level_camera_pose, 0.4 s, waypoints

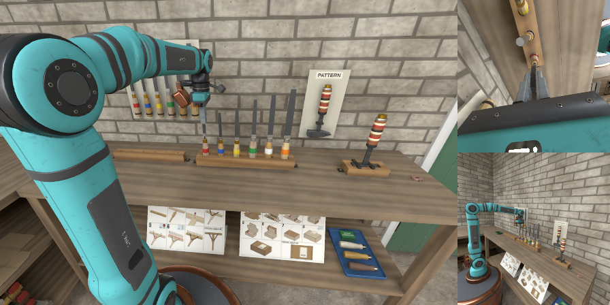R -108 300 805, 0 100 0, -10 0 -100, 10. Camera 507, -1 49 87, 100 1 0
R473575451500600500490500400010

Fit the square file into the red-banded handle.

R473583451500600500490500400000
